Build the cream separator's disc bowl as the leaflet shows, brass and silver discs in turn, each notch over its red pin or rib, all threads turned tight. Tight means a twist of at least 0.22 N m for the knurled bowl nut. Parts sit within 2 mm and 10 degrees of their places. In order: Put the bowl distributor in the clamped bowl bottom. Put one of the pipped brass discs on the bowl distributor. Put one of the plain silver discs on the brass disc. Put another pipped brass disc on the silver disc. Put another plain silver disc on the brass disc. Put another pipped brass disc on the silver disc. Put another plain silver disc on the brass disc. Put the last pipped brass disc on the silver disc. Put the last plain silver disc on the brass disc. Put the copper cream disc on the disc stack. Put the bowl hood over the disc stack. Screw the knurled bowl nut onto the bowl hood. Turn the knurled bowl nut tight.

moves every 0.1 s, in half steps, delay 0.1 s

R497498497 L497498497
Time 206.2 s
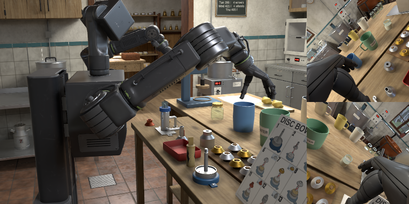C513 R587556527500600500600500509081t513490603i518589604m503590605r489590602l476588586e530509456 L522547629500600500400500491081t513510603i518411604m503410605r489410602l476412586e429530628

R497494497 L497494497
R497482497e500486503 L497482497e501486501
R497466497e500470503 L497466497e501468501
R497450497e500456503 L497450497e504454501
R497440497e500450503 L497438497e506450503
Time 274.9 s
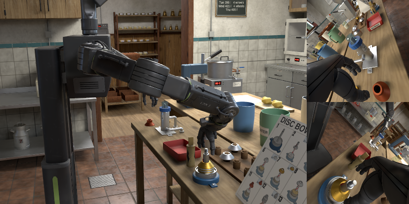C513 R545601525501600500472500596065t512500604i520578605m505578606r492534555l482533550e494529470 L492601694500600500422500563044t513489605i520432606m505432605r491466556l482467550e414517709

R558490585502578501500e532488525
R564512593503578499500e549486542
R565524596503578499500e556486553
R563534595501578498500e567476569
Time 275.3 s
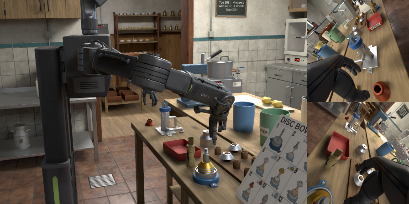C513 R554598537499600499517501599065t512500604i520578605m505578606r492534555l482533550e498527473 L492602694500600500422500563044t513489605i520432606m505432605r491466556l482467550e414517709

R563536595501578498500e571480583 Le500504500
R564536593501578498500e570492593 Le502504501
R563536595501578496500e561516594
R564536598501578496500
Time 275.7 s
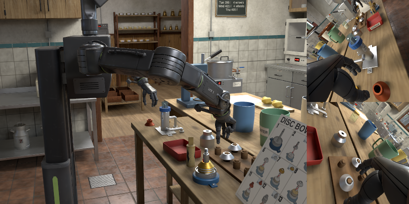C513 R565604553498600499559502581065t512500604i520578605m505578606r492534555l482533550e509524485 L492602694500600500422500563044t513489605i520432606m505432605r491466556l482467550e414517709

R566538598502580494500
R567538596502580494500
R562538591499578496500
R550540576499570496500
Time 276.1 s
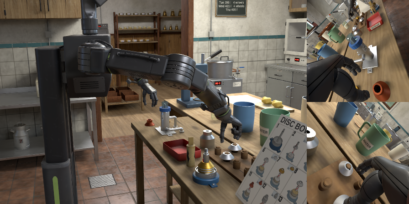C513 R576610569499600500588501547065t512500604i520578605m505578606r492534555l482533550e518532502 L492602694500600500422500563044t513489605i520432606m505432605r491466556l482467550e414517709

R536538556499558497500e514546608
R521528532499538497500
R508514513499520497500
hold
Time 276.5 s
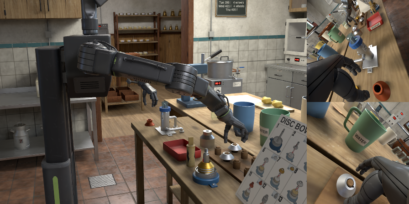C513 R584616580499600500599501514065t512500604i520578605m505578606r492534555l482533550e521540520 L492602695500600500422500563044t513489605i520432606m505432605r491466556l482467550e413517709

hold
R499500497
hold
R498508499
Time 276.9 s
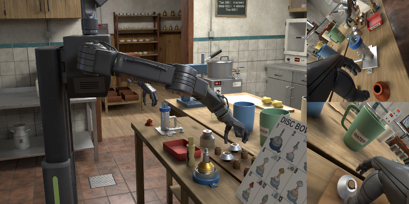C513 R584617581500600500599500511065t512500604i520578605m505578606r492534555l482533550e521541521 L492602694500600500422500563044t513489605i520432606m505432605r491466556l482467550e413517708

R499520497
R499532497
R499538497
R497532497
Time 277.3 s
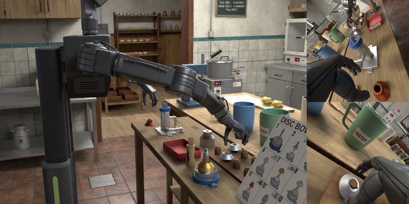C513 R584619581500600500599500511065t512500604i520578605m505578606r492534555l482533550e521542522 L492602694500600500422500563044t513489605i520432606m505432605r491466556l482467550e413517709

hold
hold
R499502497
hold
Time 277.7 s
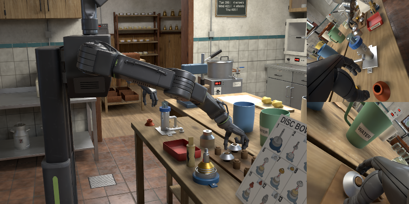C513 R584624581500600500599500511065t512500604i520578605m505578606r492534555l482533550e520545524 L492602694500600500422500563044t513489605i520432606m505432605r491466556l482467550e413517709

hold
Rt501504501i500497500m500498500
Rt501506501i500495500m500495500
Rt500506500
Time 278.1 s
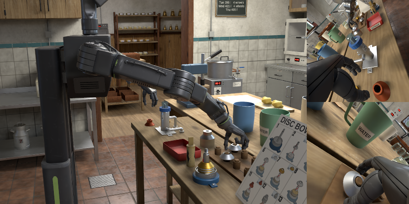C513 R584624581500600500599500511063t512502605i520576605m505577606r492534555l482533550e520545524 L492602694500600500422500563044t513489605i520432606m505432605r491466556l482467550e413517709

Rt500499500i499500500m500500499
Rt500504500i500498500m500498499l500500499
Rt500509500i500495500m500496499r500500497l500500498
R498496499m500495500
